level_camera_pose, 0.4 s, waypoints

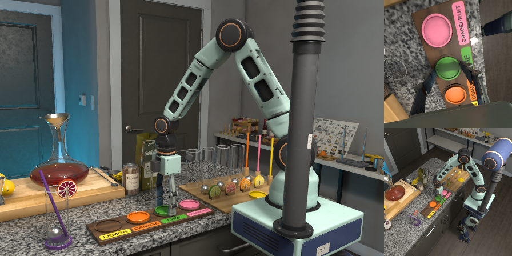R -81 439 1048, 0 100 1, 56 1 -83, 75. Base. Camera 1397, 0 16 99, 100 -2 0
R480610512500600501556501417075 B500500500

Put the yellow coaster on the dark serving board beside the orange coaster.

R480608512500600500556500417082
